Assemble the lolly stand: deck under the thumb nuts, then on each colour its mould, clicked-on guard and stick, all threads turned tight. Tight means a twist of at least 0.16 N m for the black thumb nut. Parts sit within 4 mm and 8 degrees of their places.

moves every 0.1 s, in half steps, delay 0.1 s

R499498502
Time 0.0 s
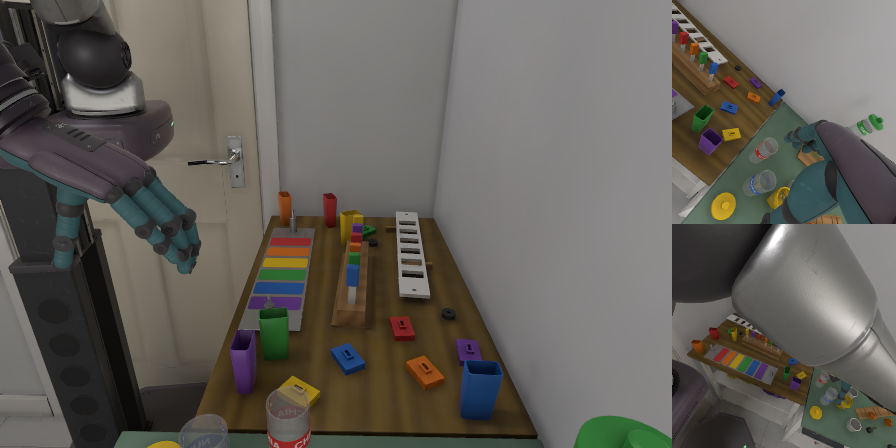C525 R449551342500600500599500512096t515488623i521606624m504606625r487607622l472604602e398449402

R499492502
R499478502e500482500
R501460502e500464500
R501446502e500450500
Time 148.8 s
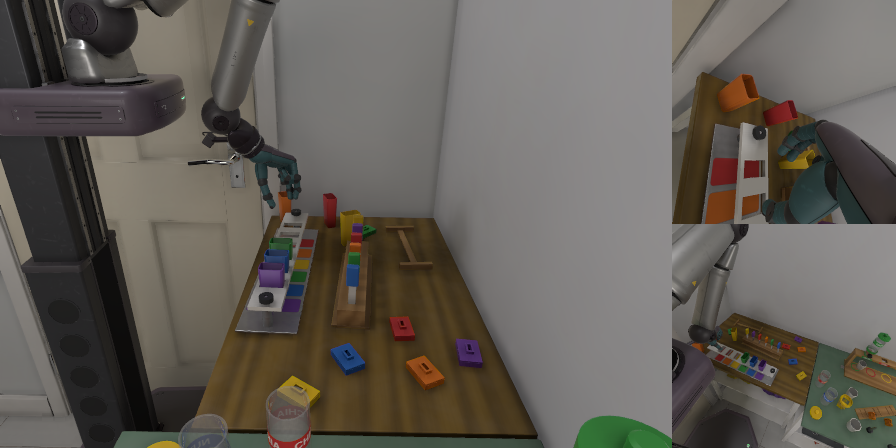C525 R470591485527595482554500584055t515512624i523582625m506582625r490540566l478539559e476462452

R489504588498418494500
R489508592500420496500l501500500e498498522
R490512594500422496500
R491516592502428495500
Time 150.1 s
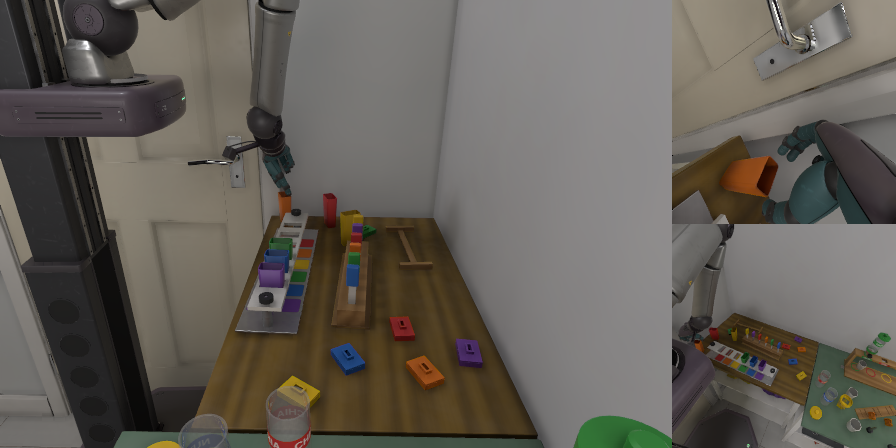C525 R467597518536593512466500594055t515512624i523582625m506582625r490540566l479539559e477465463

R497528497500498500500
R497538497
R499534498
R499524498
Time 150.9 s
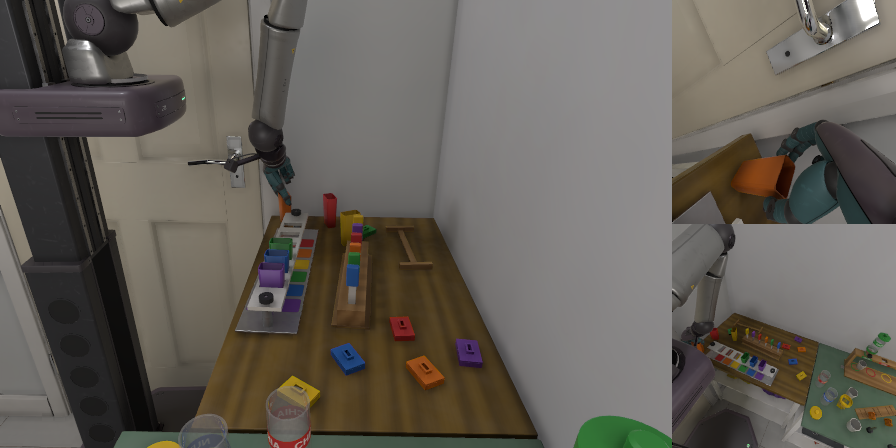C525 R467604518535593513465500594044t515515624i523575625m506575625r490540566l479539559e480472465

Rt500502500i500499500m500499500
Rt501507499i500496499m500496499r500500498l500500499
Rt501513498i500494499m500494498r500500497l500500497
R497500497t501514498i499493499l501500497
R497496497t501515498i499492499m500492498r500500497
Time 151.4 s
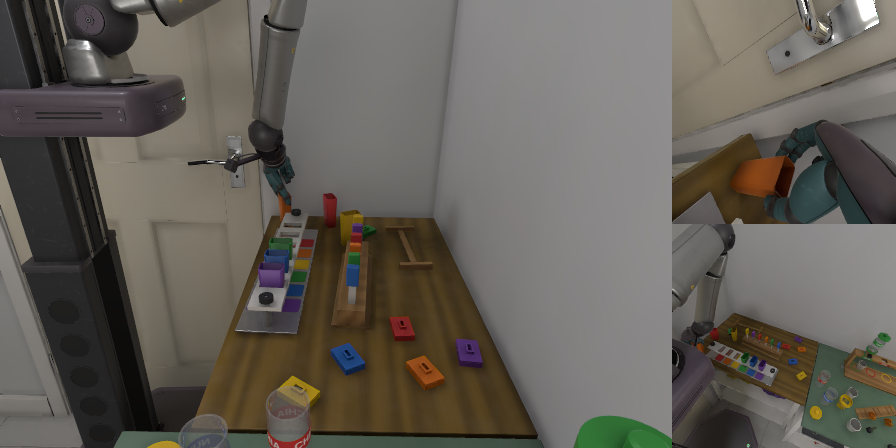C525 R467604518535593513465500594041t515517624i524573625m506574625r490540564l479539557e480472465

R497480497500506500500r500500497l501501498
R499458496500516500500l500500498
R500432489500540500500r500500497l500500498
R499416477500560500500l500500498
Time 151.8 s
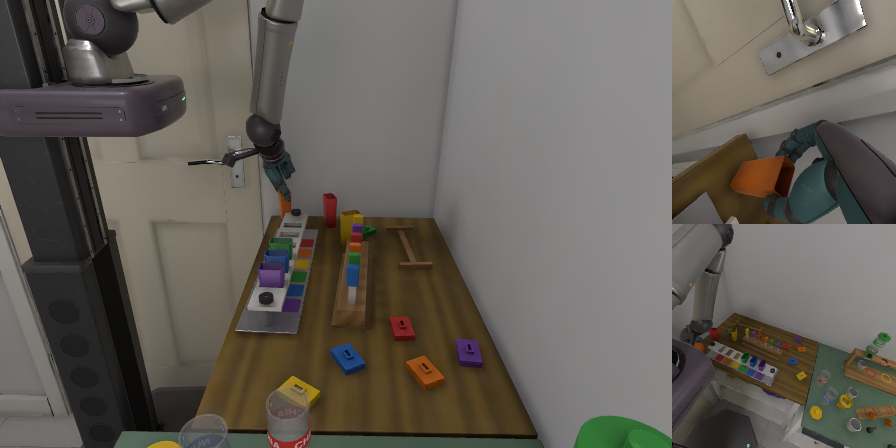C525 R467600518536593510471500596041t515517624i524573625m507573625r490540561l479539555e479469465

R504416462500576500500
R507426448500582500500r500501498l500501498
R510440438499586498500
R511452434499586498500e472460515
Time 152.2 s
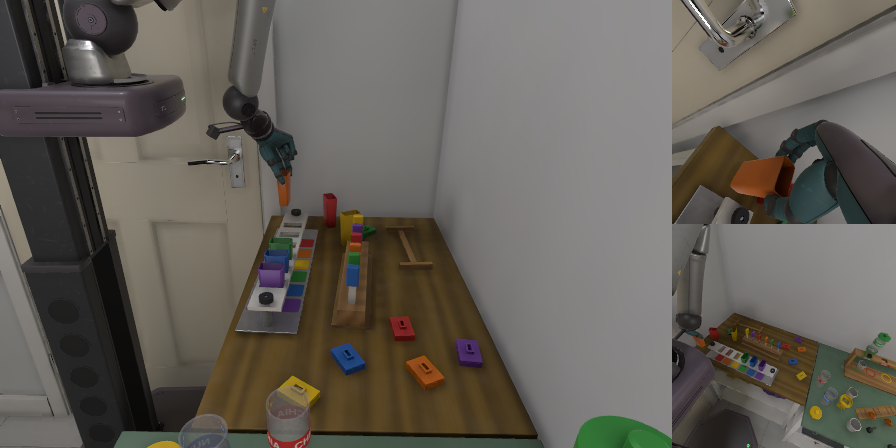C525 R468586511536593494517500599041t515517624i524573625m507573625r490541558l479540552e471454470

R512462431499586498500r500501498l500501499
R514472426499586498500
R516480425499586498500
R514488421500586500500r499502499l500501500
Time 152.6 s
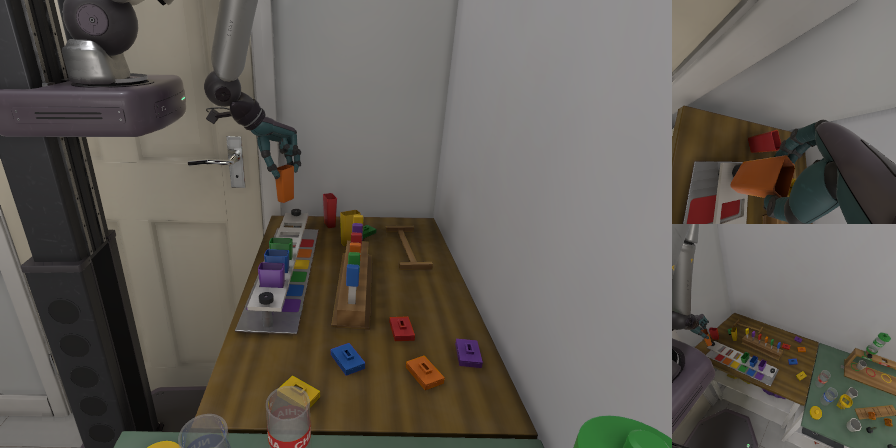C525 R471579496527593474570500572041t515517624i524573625m507573625r490542556l478541551e466447472

R516496419500586500500
R517506416500586500500e508508493
R517524416498586501500e522528489
R516542421498582501500
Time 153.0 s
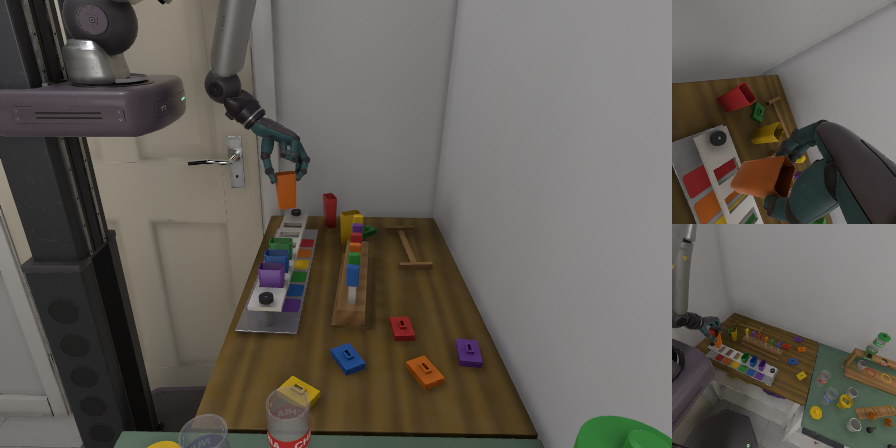C525 R473579481510593464596500526041t515517624i524573625m507573625r489543556l478542551e467448471

R512552442500564500500
R508550465499544498500
R502534484499522498500
hold
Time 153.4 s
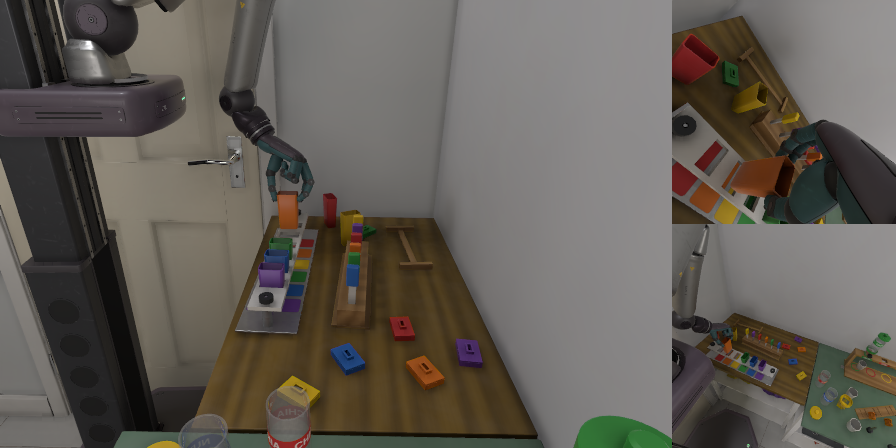C525 R475587473498593463600500496041t515517624i524573625m507573625r489543556l478542551e472455471

R497504497500502500500
hold
hold
R501504497
R500508496503498501500
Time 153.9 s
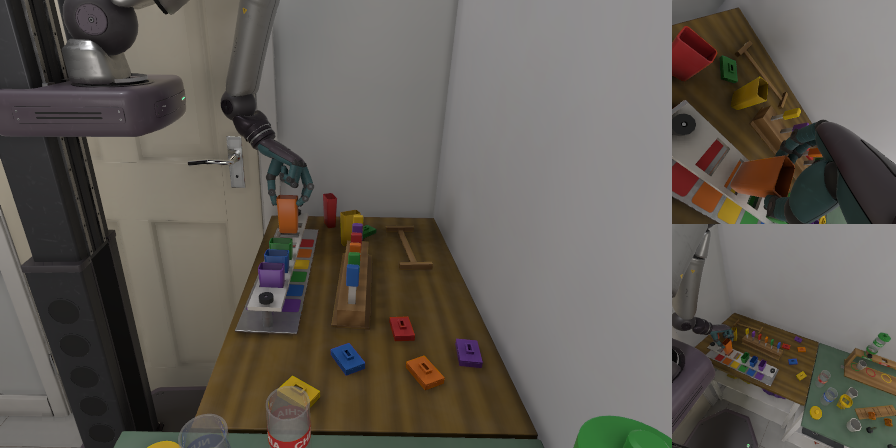C525 R474589473498593462600500494041t515517624i524573625m507573625r489543556l478542551e473458471

R500514496
R499516496
R499512498502500499500
R497506499
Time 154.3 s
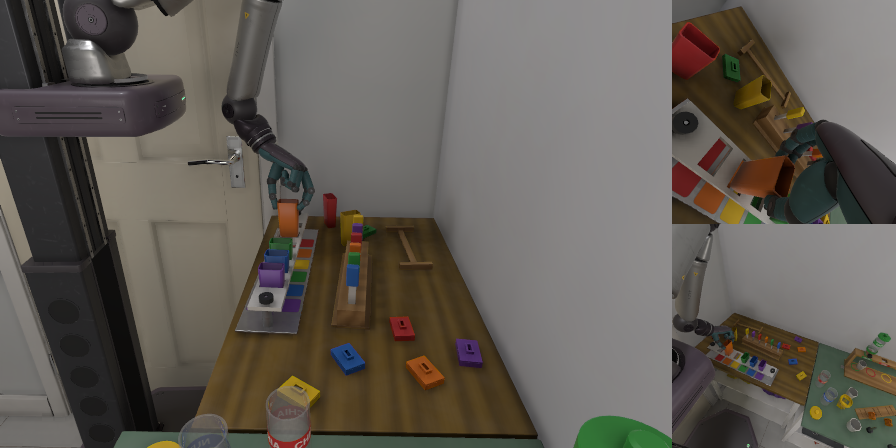C525 R475591473497593463600501495041t515517624i524573625m507573625r489543556l478542551e474460471

hold
hold
hold
R499512498
R499526498
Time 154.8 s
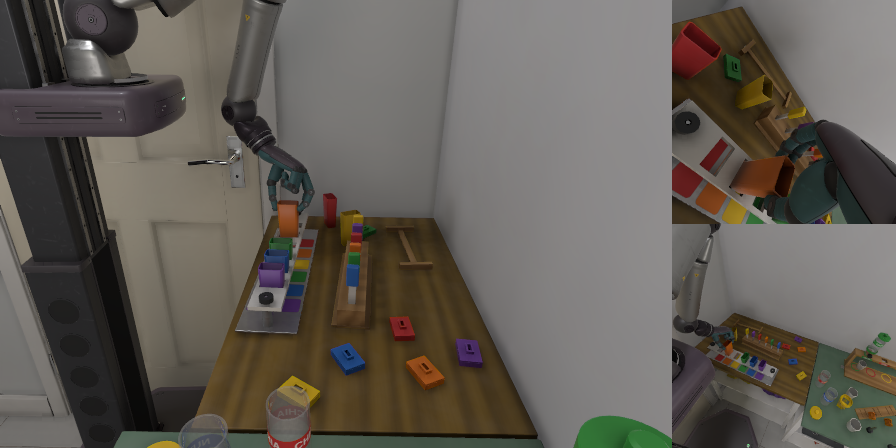C525 R475592473498593464600500495041t515517624i524573625m507573625r489543556l478542551e475461471

R499542498
R497548497
R497544497
R497532497
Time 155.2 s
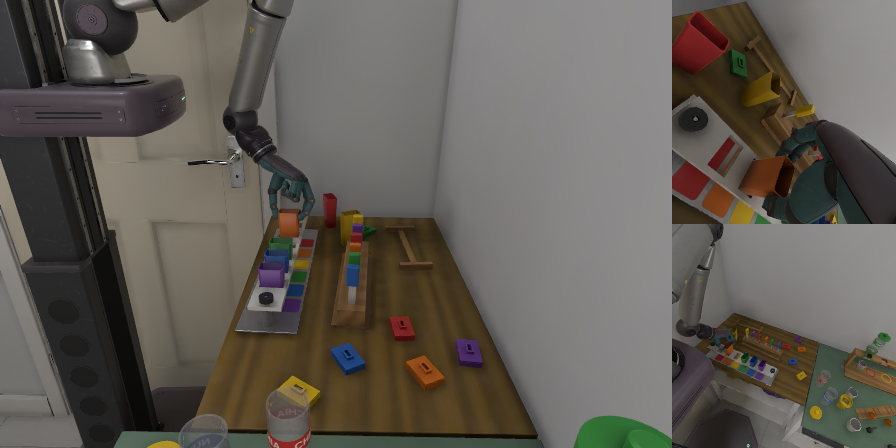C525 R475598473498593464600500495041t515517624i524573625m507573625r489543556l478542551e478468472

R499518498
hold
hold
R497500499
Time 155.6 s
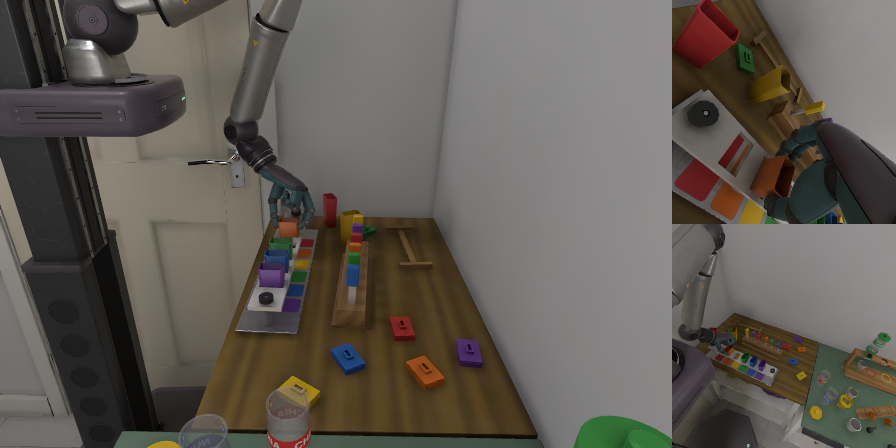C525 R475603472498593464600500495041t515517624i524573625m507573625r489543556l478542551e479473473

hold
Rt501512498i500494499m499495499
Rt500504500i500498500m500498500
R497498499t500499500i500501500m500501500
Rt500497500i500503500m500503500
R497494499t500495500i500505500m500505500e501496491
R499478496t501495500i500507500m500507500r500498504l501498503
R501460497502498499500i500506500m500506500r500499503l500499503
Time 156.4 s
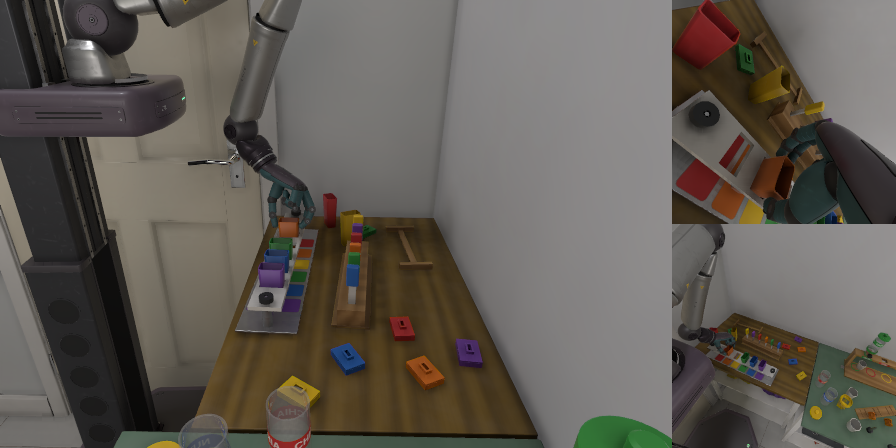C525 R475602473498593464600501495049t515513625i524577626m506577625r489543556l478542551e479473473

R517448504511488500500t500498500i500505500m500505500r500498507l500499504
R537448513520476501500r500499504
R562460521533460502500r500500504l501498504
R577474526541448506500r500500502
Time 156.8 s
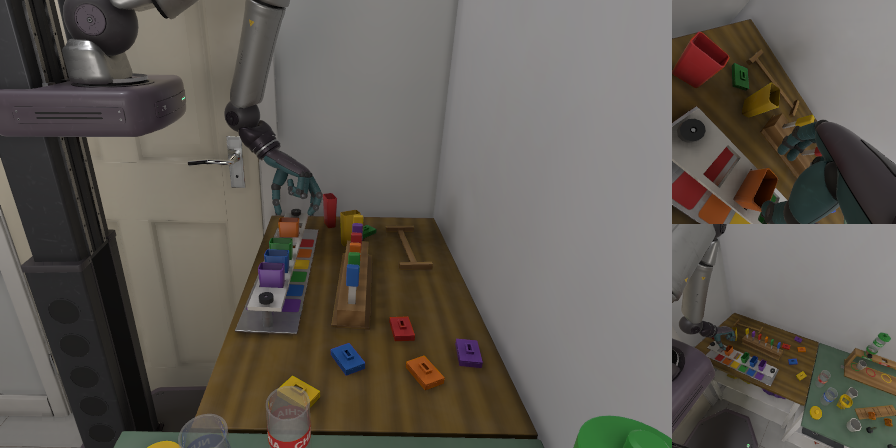C525 R479594475500596471600501504058t515510625i524583626m507583625r490541562l478541556e476463468

R590488532544442509500r500500502l501499503
R600496532540446510500r500500502
R606506536528462506500r500500502
R605516538r500499501
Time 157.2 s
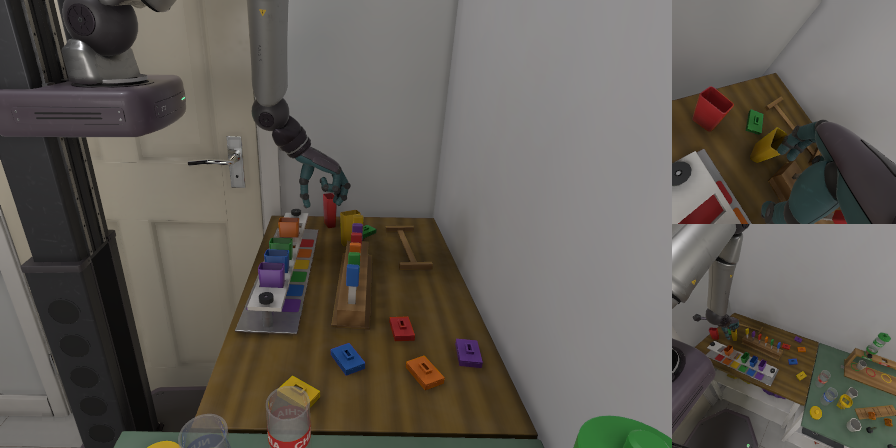C525 R498592482500600497592501539059t515510625i524583626m507583625r490541566l479539559e472457443

R583526536
R556530528
R526522511
hold
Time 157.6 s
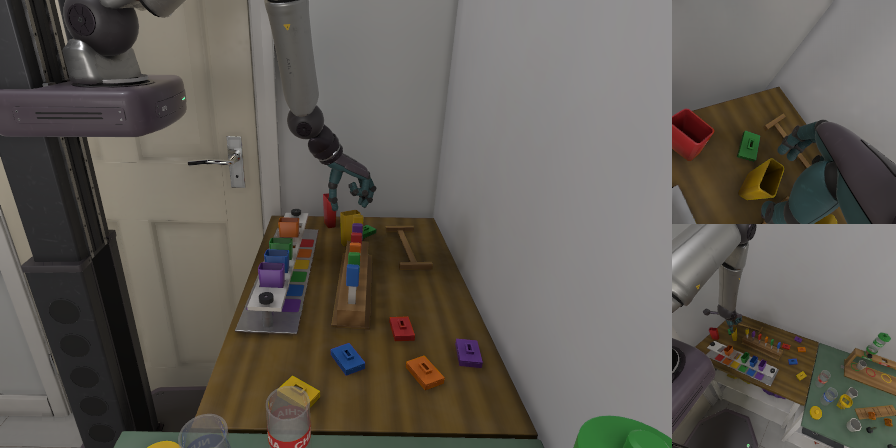C525 R510597488500600500591500541058t515510625i524583626m507584625r490540566l479539559e475461445

hold
hold
hold
R498512501
R498524501501502502500
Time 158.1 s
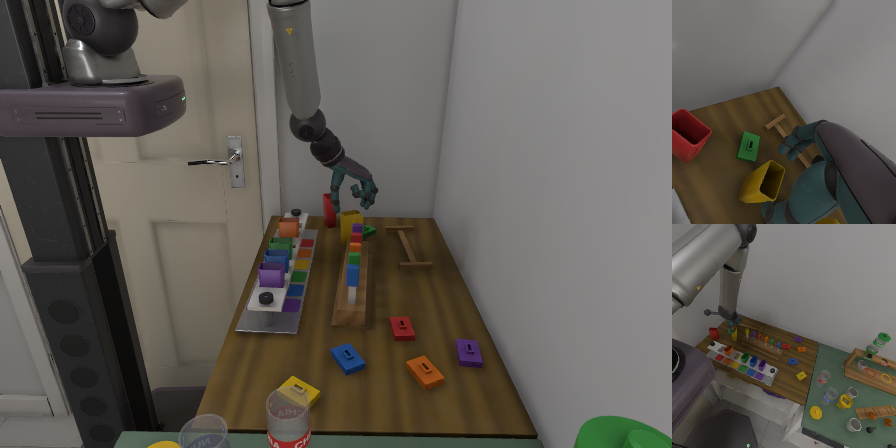C525 R511597488500600500591500541058t515510625i524583626m507584625r490540566l479539559e476463445

R497532499e513536490
R497530499e512534491
R499522496e509524494
R499512498t500506500i500494500m500494500e505514502
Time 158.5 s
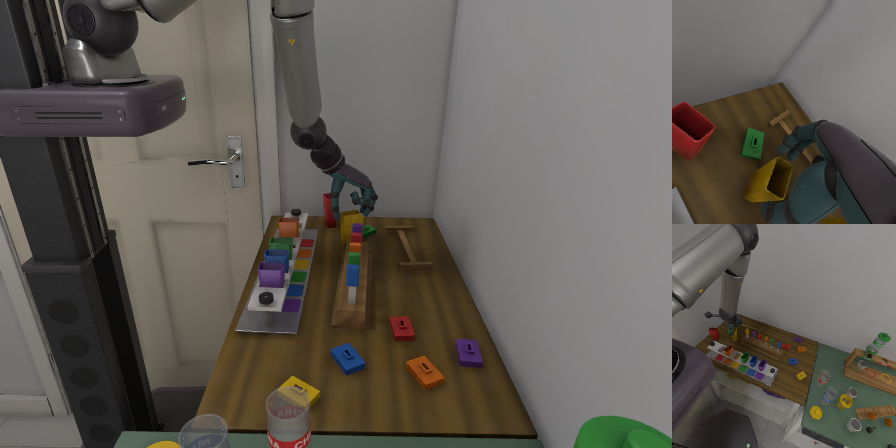C525 R510603488499600500592501540058t515510625i524583626m507584625r490540566l479539559e478469444

Rt500501500i500499500m500498500e502506499
Rt500506500i500498500m500497500r500500499
Ri500495500m500495500r501500500
R497498499i500495500
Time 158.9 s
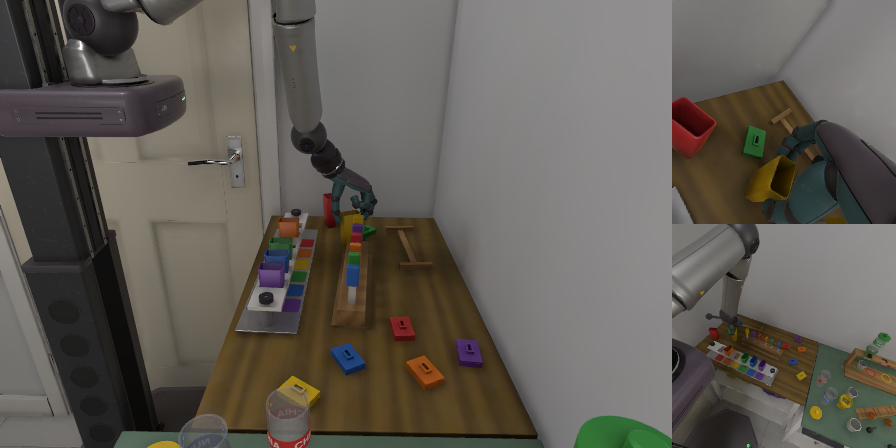C525 R511604488499600500592501540053t515513625i524581626m506580626r490540566l479539559e478470444

Rt500504500i500495500m500494500r500500501
Rt500504500i500495500m500495500
Rt500502500i500498500m500499500
Rt501507499i500497499m500497499r500500498l500500499
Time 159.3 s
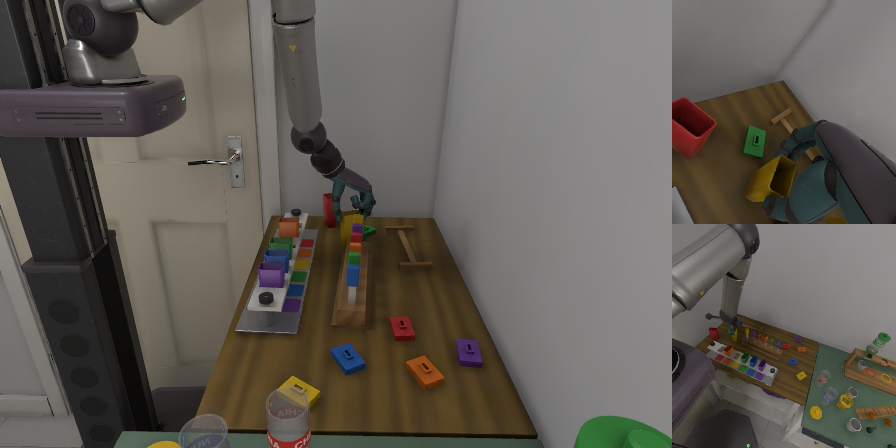C525 R511604488499600500592500540043t515516625i524574626m506574626r490540566l479539559e478470444

Rt501513498i499495499m500495498r500500497l500500497
R497496499t501515497i499493499m500493498r500500497l501500497
R497480497499502498500t501516497i499491499m499492498r500500497
R492458495499506498500r500500497l501501498
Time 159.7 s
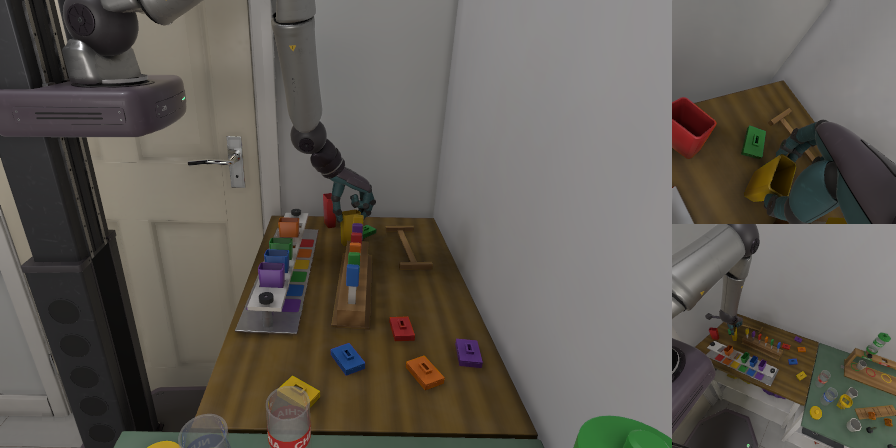C525 R510603488500600500592500540041t515518624i524574626m506574625r490540563l479539556e478469445

R479428485500518500500r500500497l501501498
R461408472500532500500m500492498r500500497l500500498
R441400454500544500500t500515497r500500497l500500498
R424406442500550500500
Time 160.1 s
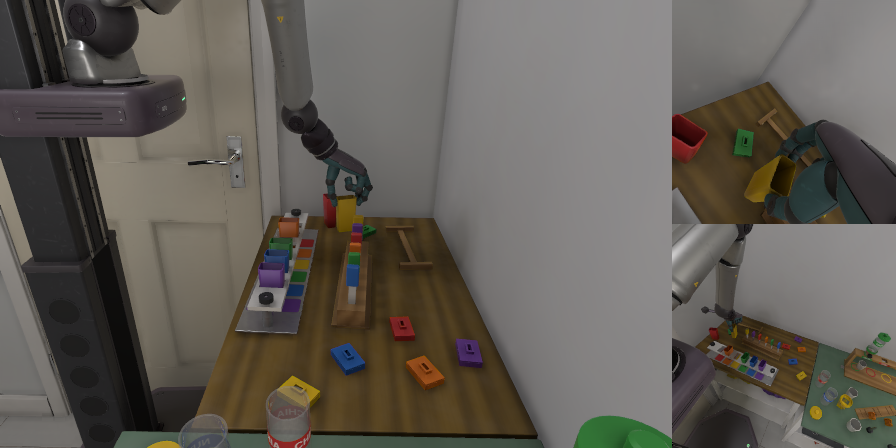C525 R506591485500600500596500528041t515518624i524574626m506574625r490540560l479540554e474458447

R410418430500550500500r500501498l500501498
R404432424500546500500
R396454416500532500500e453452462
R396482414r499501499l500501499e472482440
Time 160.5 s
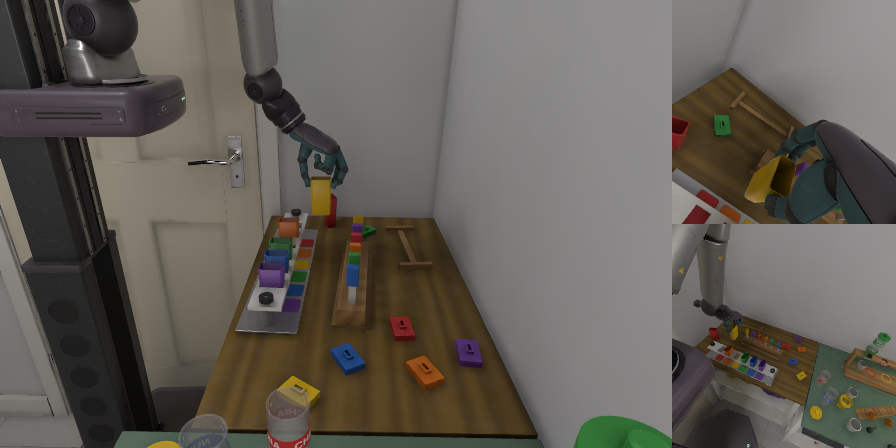C525 R491577473501600500600499498041t514518624i524574626m506574625r491541558l479541552e462442448

R406524425e512534427
R426560443e546580431
R453574467r500501499e561598446
R477564485e550586470
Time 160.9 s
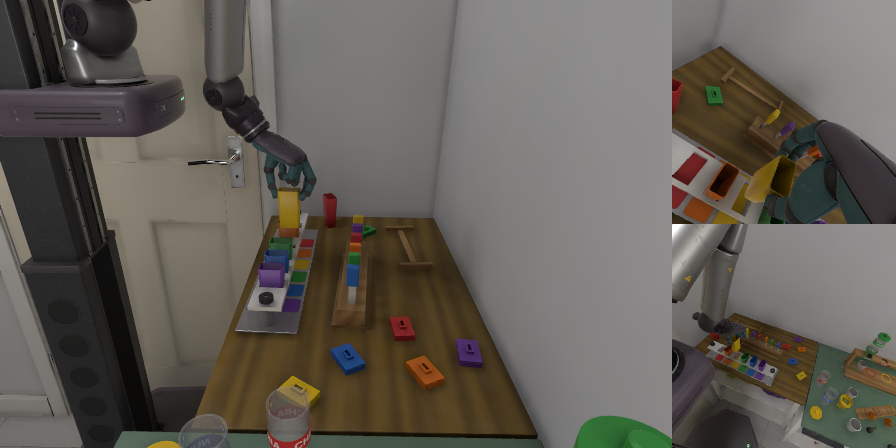C525 R475583460500600500600500494041t514518624i524574626m506574625r490541557l478542551e465450434

R492540495e530552488
R496518500498502501500e514522497
Re504504500
hold
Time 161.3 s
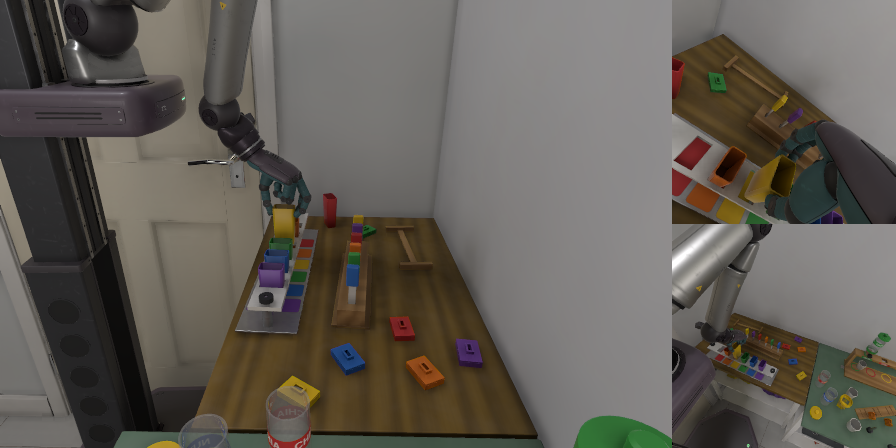C525 R474589459500600500600500494041t514518624i524574626m506574625r490542556l478542551e469457432

hold
R498502501502500499500
R498508501502502499500
R500514500
R499516498
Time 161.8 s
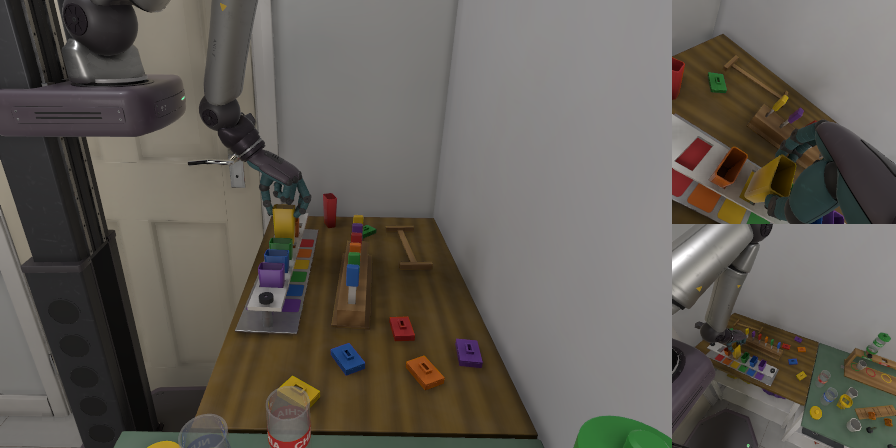C525 R474589459500600500600500493041t514518624i524574626m506574625r490542556l478542551e470457432

hold
R497504499
hold
hold
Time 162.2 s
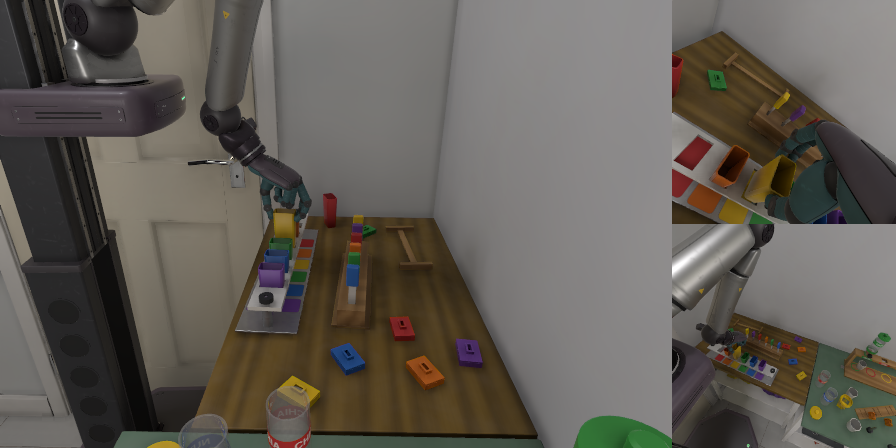C525 R474591459500600501600500493041t514518624i524574626m506574625r490542556l478542551e471460431

R498500501
R498502501
R498512501t502515497r500501499
R497526499
R497540499
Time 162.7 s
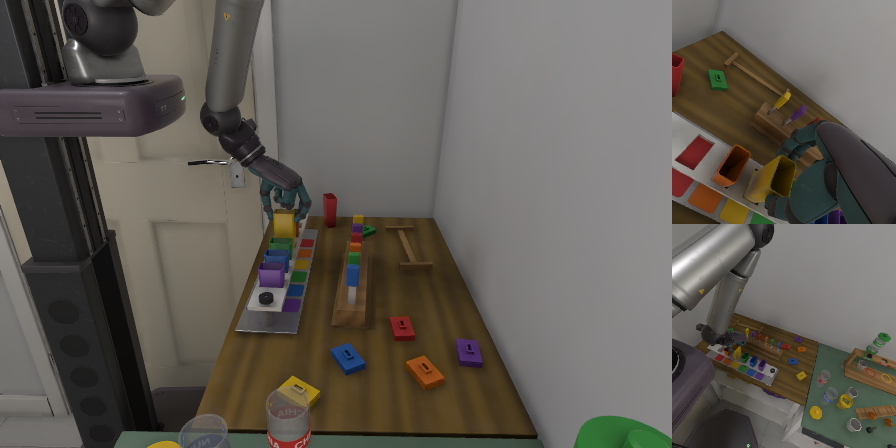C525 R474592460500600501600500493041t515518624i524574626m506574625r490542556l478542551e472461431

R497548499
R500544500
R497534499
R497518499
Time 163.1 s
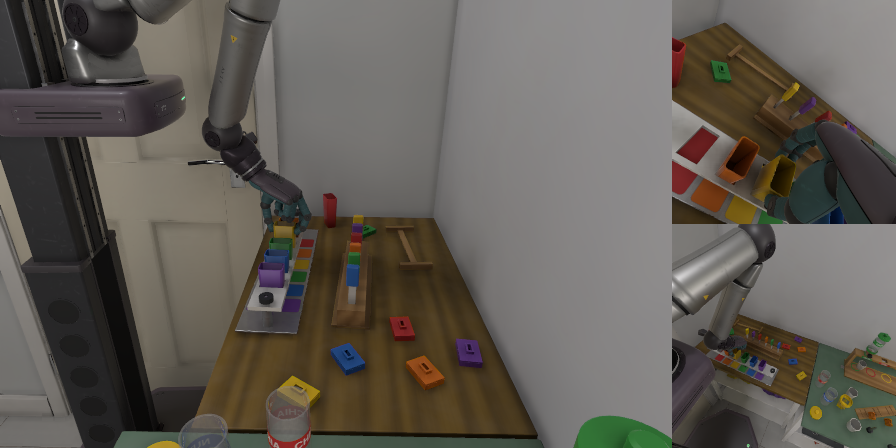C525 R474600460500600501600500493041t515518624i524574626m506574625r490543556l478542551e475470431

hold
hold
hold
Rt501508499i500496499m500496499
R498496501t501500500i500499500m500499500
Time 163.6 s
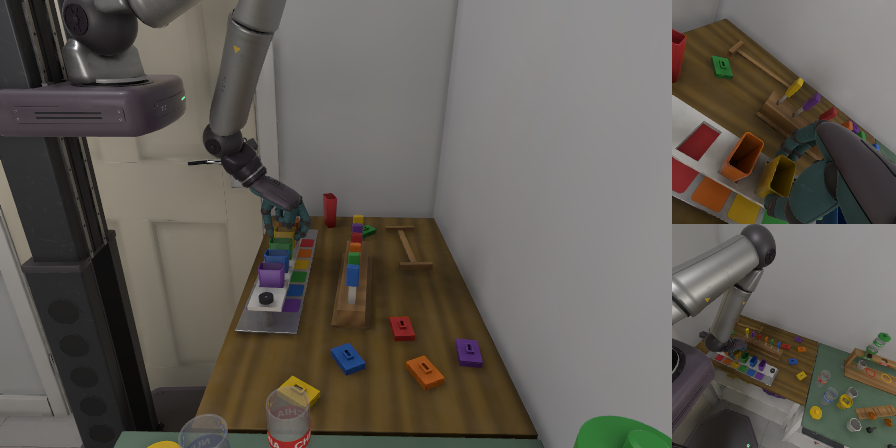C525 R474602459500600501600500493041t515518624i524574626m506574625r490543556l478542551e476473431

Rt500498500i500502500m500502500
R498492501t500496500i500504500m500504500
R497476499t500495500i500508500m500507500r500499502l500499501
R501458502499496498500t500498500i500504500m500503500r500497503
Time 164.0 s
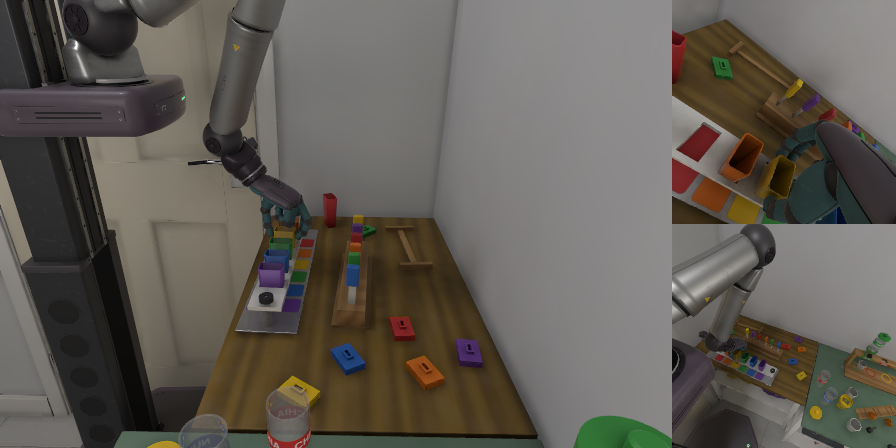C525 R474601460500600501600500493050t515513624i524578626m506578626r490542556l478541551e476472431

R507450517495476498500t500496500i500506500m500506500r500498506l500498505
R511456534489450500500t500498500i500503500m500504500r500499504l501499504
R516470547485430500500r500500503
R518482551483420496500r500500502l501499503
